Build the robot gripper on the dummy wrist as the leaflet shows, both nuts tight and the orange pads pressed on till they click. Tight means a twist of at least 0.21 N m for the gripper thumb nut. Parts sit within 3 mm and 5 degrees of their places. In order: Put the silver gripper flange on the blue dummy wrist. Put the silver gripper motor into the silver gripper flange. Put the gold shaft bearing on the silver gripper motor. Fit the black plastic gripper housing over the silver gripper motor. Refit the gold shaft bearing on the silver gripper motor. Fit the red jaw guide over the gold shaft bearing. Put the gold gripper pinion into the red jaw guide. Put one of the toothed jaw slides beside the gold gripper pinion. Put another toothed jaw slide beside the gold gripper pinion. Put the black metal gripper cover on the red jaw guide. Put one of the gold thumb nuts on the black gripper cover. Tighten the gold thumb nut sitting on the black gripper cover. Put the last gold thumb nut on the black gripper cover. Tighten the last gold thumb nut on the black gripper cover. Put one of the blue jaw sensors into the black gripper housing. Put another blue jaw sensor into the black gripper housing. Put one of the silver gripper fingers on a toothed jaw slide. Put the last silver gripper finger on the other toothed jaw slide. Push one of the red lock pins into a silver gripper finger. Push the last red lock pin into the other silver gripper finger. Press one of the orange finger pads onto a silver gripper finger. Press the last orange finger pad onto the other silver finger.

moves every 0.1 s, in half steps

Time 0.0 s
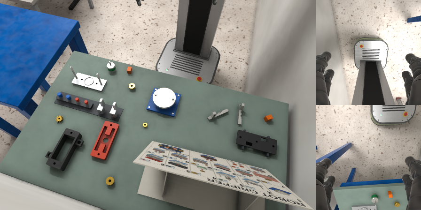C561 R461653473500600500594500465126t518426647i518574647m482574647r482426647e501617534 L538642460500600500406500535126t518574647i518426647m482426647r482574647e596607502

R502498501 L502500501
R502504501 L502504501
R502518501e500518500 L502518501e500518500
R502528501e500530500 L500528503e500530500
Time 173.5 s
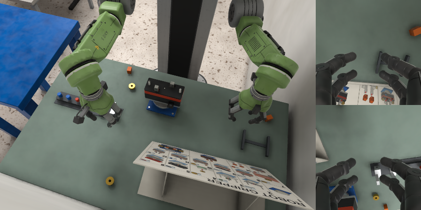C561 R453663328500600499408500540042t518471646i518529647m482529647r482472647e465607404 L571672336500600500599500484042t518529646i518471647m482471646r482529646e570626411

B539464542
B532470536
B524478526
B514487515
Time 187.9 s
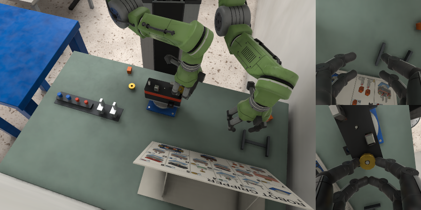C561 R522667358500600500565500576022t518480646i518518646m482506642r482495642e470623413 L569672328500600500600500496042t518529646i518471647m482471646r482529646e559626403

R483498492500616500500
R482498496500618500500
R482498501500618500500t501515494i500478491m500492496r500508496
R484500505500608500500t500511496i500484494m500494497r500506497
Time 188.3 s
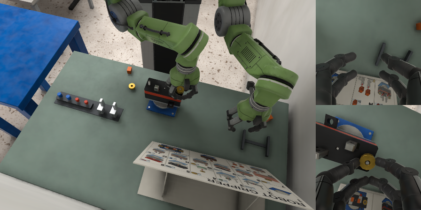C561 R518667357500600500600500497022t518480647i518518647m482506642r482495642e470627412 L569672328500600500600500496042t518529646i518471647m482471646r482529646e559626403

R489498507500566500500t500504499i500494498m500498499r500502499
R498496506500514500500t499500500i500501500m500501500r500499500
R508498503500454500500t500499500i500501500m500501500r500499500
R514498501500406500500t500498500i500501500m500502500r500498500
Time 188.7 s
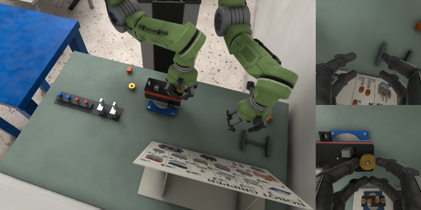C561 R517667357500600500599500483026t517478647i518520647m482508643r482493643e469628413 L569672328500600500600500496042t518529646i518471647m482471646r482529646e559626403

R518500504500386500500t500498500i500502500m500502500r500498500
R517500508500382500500t500495499i500505499m500508501r500492501
R513500510500382500500t501494499m500513502r500486502
R510498513500384500500t501496500i500504500m500513503r500486503
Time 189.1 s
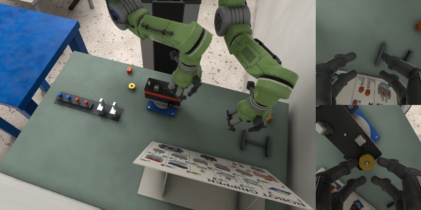C561 R521667358500600500576500565034t518473646i518524646m482514644r482486644e470624412 L569672328500600500600500496042t518529646i518471647m482471646r482529646e559626403

R509498517500384500500t501500500m500510502r500489502
R505500519498384499500t500503500i500498500m500501502r500499502
R502500520498382499500t500508500i500492500
R498500519500392500500t500512500i500495500e490480513 Le500502500
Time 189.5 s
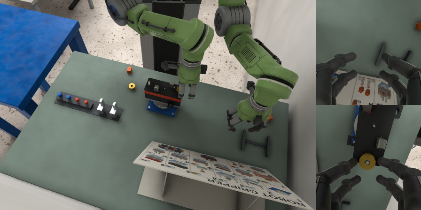C561 R523667362500600500496500600032t518475647i518523647m482521646r482479646e469621415 L569672328500600500600500496042t518529646i518471647m482471646r482529646e559626403

R497500510500434500500t500507500i500495500m500496500r500504500
Rt500500499i500495500m500496500r500505500
R498498503500496500500t500504498i500495498m500497499r500503499
R498498503500500500500t500510496i500487495m500490496r500511496
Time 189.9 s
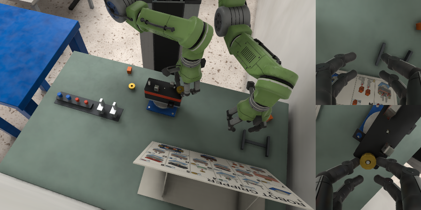C561 R522667363500600500467500594025t519479646i518520647m482517646r482483646e468619416 L569672328500600500600500496042t518529646i518471647m482471646r482529646e559626403

Rt500517494i500479491m500482492r500518492
R500498500500510500500t500519493i500477490m500481492r500519491
R499498494500550500500m500488494r500512494
R500498487500594500500m500492496r500508496
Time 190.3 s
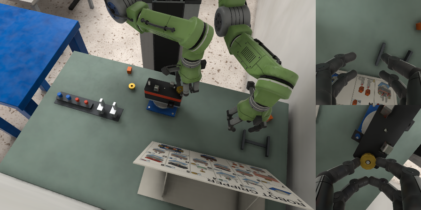C561 R522667362500600500493500600022t519481646i518519646m482506641r482494641e469621414 L569672328500600500600500496042t518529646i518471647m482471646r482529646e559626403

R497500485500614500500t500517494m500492497
R493498487500616500500i500478491m500493497r500508497
R490498490500616500500
R487500490500616500500
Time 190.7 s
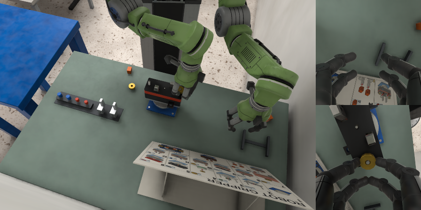C561 R521667358500600500565500576022t518480647i518519646m482506642r482494642e470623413 L569672328500600500600500496042t518529646i518471647m482471646r482529646e559626403

R485500493500616500500t500516494i500480492m500494498r500506497
R483498499500618500500t500515494i500481492m500495498r500505497
R482498504500618500500t500515495i500482493m500496498r500504498
R484500505500608500500t500511496i500486495m500497498r500503498
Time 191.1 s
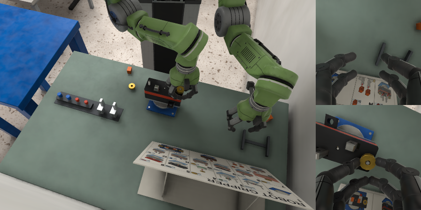C561 R518667357500600500600500497022t518480647i518519646m482506642r482494642e469627413 L569672328500600500600500496042t518529646i518471647m482471646r482529646e559627403

R491498505500568500500t500504499i500495499m500499500r500501500
R498496506500516500500t500499500i500501500m500501500r500500501
R508498503500454500500t500499500i500501500m500501500r500499500
R516500502500404500500t500498500i500501500m500502500r500498500
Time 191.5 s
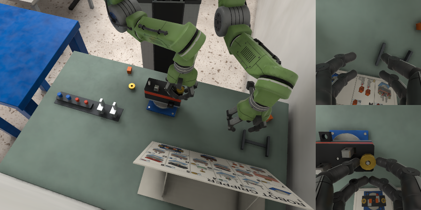C561 R517667357500600500598500482026t518478647i518521647m482508642r482493643e469627413 L569672328500600500600500496042t518529646i518471647m482471646r482529646e559626403

R518500504500384500500t500498499i500502499m500502500
R516498505500384500500t500495499i500505500m500508501r500492501
R513498510500384500500t501495499m500513503r500487503
R512500514500382500500t501497500m500513503r500486503
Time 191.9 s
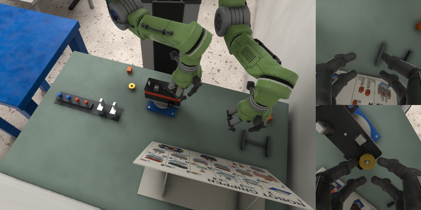C561 R521667358500600500576500565034t518474646i518524646m482514643r482487644e470624413 L569672328500600500600500496042t518529646i518471647m482471646r482529646e559626403

R509500517500384500500t500501500m500510503r500489503
R505500519500384500500i500497500m500501502r500500502
R501498518500384500500t500507500i500495500r500503501
R498498519500392500500t500511500m500496500
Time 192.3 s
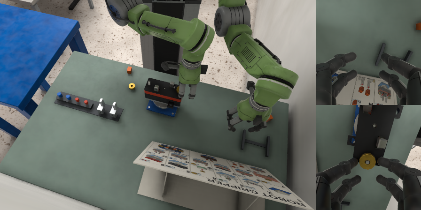C561 R522667361499600500496500600032t518475646i518523647m482521646r482479647e469621415 L569672328500600500600500496042t518529646i518471647m482471646r482529646e559626403

R497500513501434498500t500505500i500495500m500495500r500505500
R498500503500486500500t500499500i500495500m500495500
R499500494500546500500t500504499i500496499m500497499r500503499
R501500488498594499500t500511497i500488496m500490496r500511496
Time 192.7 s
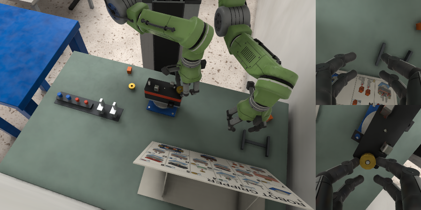C561 R522667362500600500482500598025t518478647i518520647m482516646r482484647e469621415 L569672328500600500600500496042t518529646i518471647m482471646r482529646e559626403

R498500483498614499500t500518494i500481492m500483492r500518492
R494500485500618500500t500519493i500478491m500482492r500519491
R490498487500618500500i500477491r500513494
R487498490500616500500t500517494i500479492m500492497r500508497
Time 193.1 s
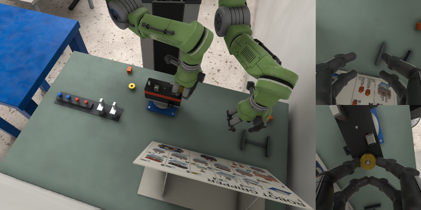C561 R521667358500600500565500576022t518481647i518519646m482506642r482495642e470624413 L569672328500600500600500496042t518529646i518471647m482471646r482529646e559626403

R484500495500616500500t500516494i500480492m500494498r500507497
R484500498500618500500t500515494i500482493m500495498r500506497
R483498502500618500500t500514495i500483494m500495499r500505498
R484498505500608500500t500510497i500488496m500497499r500503499
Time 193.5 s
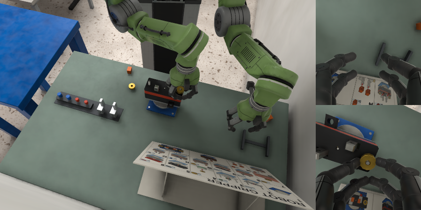C561 R518667357499600500600501497022t518481647i518519646m482507642r482495642e470628412 L569672328500600500600500496042t518529646i518471647m482471646r482529646e559626403

R491498505500566500500t500504499i500496499m500499500r500501500
R499498504500516500500t500499500i500501500m500500499r500500499
R508498503500454500500t500499500m500501500r500499500
R514498501500406500500t500498500i500502500m500502500r500498500
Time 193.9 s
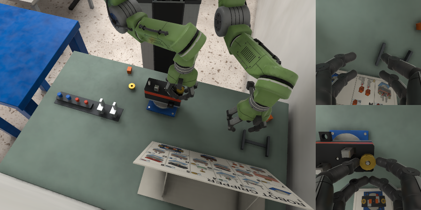C561 R517667357499600500599501483026t518478647i518521647m482508643r482493643e470628412 L569672328500600500600500496042t518529646i518471647m482471646r482529646e559626403

R518500504500386500500t500498500i500502500m500503500r500498500
R518500506501382498500t500495499i500505500m500509501r500492501
R514498511501384498500t501495499m500512502r500486502
R510498513498384499500i500503500m500512503r500486503
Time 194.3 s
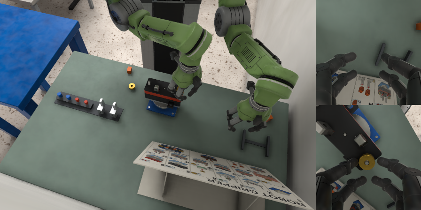C561 R521667358500600501576500565035t518474647i518525647m482515644r482487644e471625412 L569672328500600500600500496042t518529646i518471647m482471646r482529646e559626403

R508500516498384499500t501500500m500509503r500489503
R505500519500382500500t500503500i500497500m500501502r500500502
R502498520500382500500t500509500i500495500m500497501
R498498519498392499500t500511500i500495500
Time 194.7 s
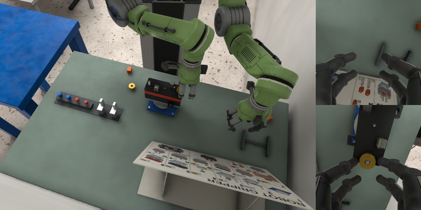C561 R523667362500600500496500600032t519476647i518524647m482521646r482479647e470622414 L569672328500600500600500496042t518529646i518471647m482471646r482529646e559626403

R496500512498434499500t500505500i500495500m500495500r500505500
R499500504500486500500t500499500i500495500m500496500
R501500496500546500500t500503499i500498500m500499500r500501500
R500500487500594500500t500510497i500490497m500492497r500508497
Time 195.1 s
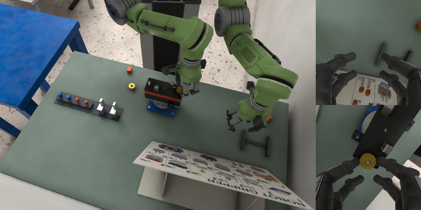C561 R522667362500600500482500598026t519478647i518520647m482517646r482484647e469622415 L569672328500600500600500496042t518529646i518471647m482471646r482529646e559626403

R497500485500614500500t500517494i500482493m500484493r500516493
R494500485500618500500t500519493i500478490m500480491r500520491
R490500487501618498500t500517493i500479491m500487494r500513494
R486498492500618500500t500515494i500481492m500494497r500506497
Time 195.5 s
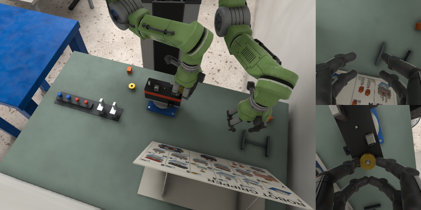C561 R521668358500600500565500576022t519481647i518519646m482506642r482494642e470625413 L569672328500600500600500496042t518529646i518471647m482471646r482529646e559626403

R484498495500616500500t500514495i500483493m500496498r500505498
R484498498500616500500i500484494r500504498
R483498502500618500500t500513495i500485494m500497498
R484498505500608500500t500510497i500488496m500497499r500503499
